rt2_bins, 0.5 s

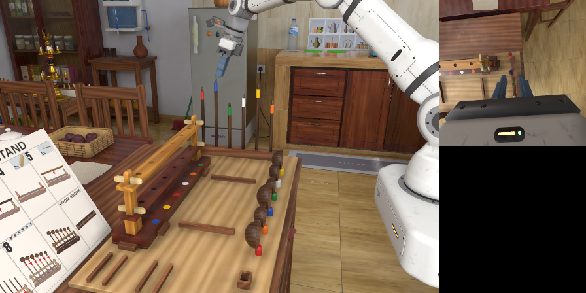R 627 -478 314, 33 -2 -94, -9 -100 -1, 26. Base. Camera 393 785 542, 17 -92 -36, -98 -18 -1

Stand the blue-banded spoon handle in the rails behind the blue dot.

0 139 131 97 126 127 128 195 128 128 128
